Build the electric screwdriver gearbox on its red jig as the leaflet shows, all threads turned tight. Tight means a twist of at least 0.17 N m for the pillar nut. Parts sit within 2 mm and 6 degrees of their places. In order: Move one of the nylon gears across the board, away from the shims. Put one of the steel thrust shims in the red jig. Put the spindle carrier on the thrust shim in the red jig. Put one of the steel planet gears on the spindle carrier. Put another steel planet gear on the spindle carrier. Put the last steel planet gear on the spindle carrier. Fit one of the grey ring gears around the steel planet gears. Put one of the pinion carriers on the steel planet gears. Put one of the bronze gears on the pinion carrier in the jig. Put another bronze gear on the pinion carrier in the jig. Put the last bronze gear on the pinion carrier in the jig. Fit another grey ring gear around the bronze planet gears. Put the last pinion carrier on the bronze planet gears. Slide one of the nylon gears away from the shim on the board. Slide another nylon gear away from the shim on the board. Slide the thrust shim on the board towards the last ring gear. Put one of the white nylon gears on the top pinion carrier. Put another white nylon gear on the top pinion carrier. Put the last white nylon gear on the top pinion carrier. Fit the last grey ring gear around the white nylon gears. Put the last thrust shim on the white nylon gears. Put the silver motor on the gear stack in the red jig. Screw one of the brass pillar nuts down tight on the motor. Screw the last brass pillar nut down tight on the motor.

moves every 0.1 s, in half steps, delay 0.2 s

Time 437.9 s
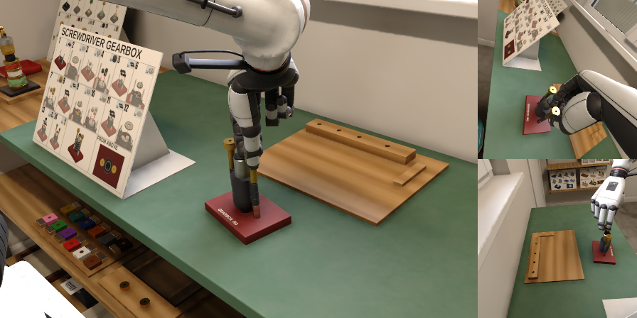C530 R499611435498600501492499600016t521548677i533585678m509586678r486557586l470557577e414516374

R498498499501562496500r499501497
R500498500501556496500r499502498l500501498
R500498500500548497500
R500498500497544498500
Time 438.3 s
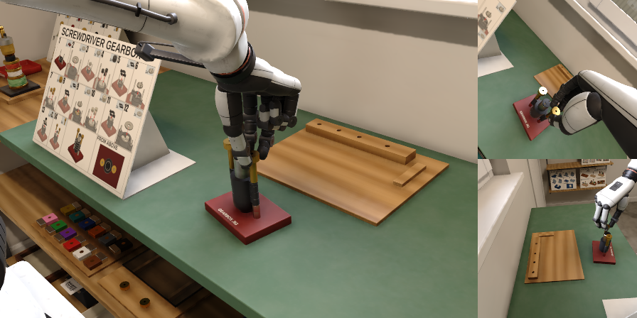C530 R498611435499600501549500587015t521549676i534585677m508586678r486558581l469559573e397516368

R500498500497542498500i499495499r500502499
R500498500500540497500
R500498500500540497500
R500500500498538499500
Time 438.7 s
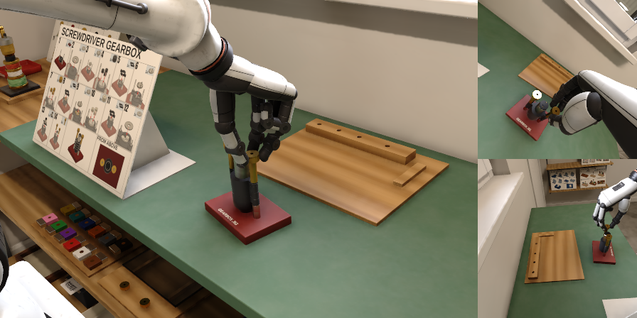C530 R498611435499600500575500566015t522549676i534585678m508586678r486560580l469559572e390517364

R500500500498538499500
R500500500498540499500
R500500500498542499500
R500500500499546502500
